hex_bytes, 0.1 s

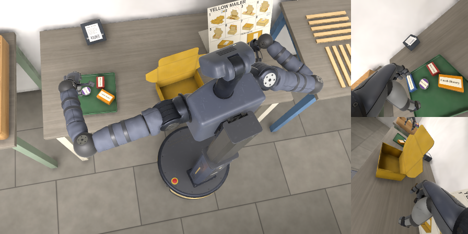R 409 1356 835, 1 100 -2, -99 1 16, 49, tips 15 3 125, 15 90 126, 6 44 74, -10 40 66, -21 39 60. L -405 1358 660, 0 100 0, 19 0 -98, 77, tips 15 -1 124, 21 -93 125, 4 -93 125, -13 -94 121, -28 -95 107. Base. Camera 1534, 6 94 35, 100 -6 0

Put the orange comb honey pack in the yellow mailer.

8008008008008008007E48008008008008008008008008008008008008008008008848018697FE7FE8F130E800800800800800800800800800800800800800800800800800800
